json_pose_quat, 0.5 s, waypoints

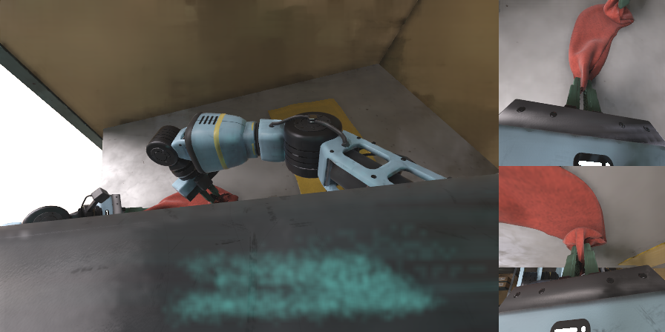R 333 69 848, -34 -38 -86, 72 -69 1, 10. L 321 274 817, 22 -67 -71, -96 -29 -2, 8. Base. Camera 130 -7 1381, 49 -6 -87, -11 -99 0
{"right": {"position": [0.333, 0.069, 0.848], "rotation": [0.111, 0.887, 0.378, -0.241], "gripper": 0.010}, "left": {"position": [0.321, 0.274, 0.817], "rotation": [0.219, 0.740, -0.554, 0.314], "gripper": 0.008}, "base": [0.000, 0.000, 0.000]}

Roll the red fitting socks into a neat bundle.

{"right": {"position": [0.341, 0.078, 0.847], "rotation": [0.110, 0.889, 0.377, -0.237], "gripper": 0.018}, "left": {"position": [0.320, 0.274, 0.814], "rotation": [0.218, 0.741, -0.554, 0.311], "gripper": 0.007}}
